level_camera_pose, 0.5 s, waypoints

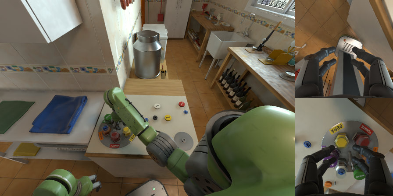R -155 629 356, 0 100 0, -86 0 -52, 44, tips 18 -30 146, 18 30 146, -18 29 147, -18 -30 146. L -263 662 26, 0 100 0, 67 0 74, 40, tips 18 28 147, 18 -28 146, -18 -28 146, -18 28 147. Base. Camera 760, 0 74 68, 100 0 0
R461657339500600500414500448044t500500500i500500500m500500500r500500500 L434665256500600500567500574040t500500500i500500500m500500500r500500500 B500500500

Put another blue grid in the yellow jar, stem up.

R489661362500600500426500433043 L434665257500600500567500574040
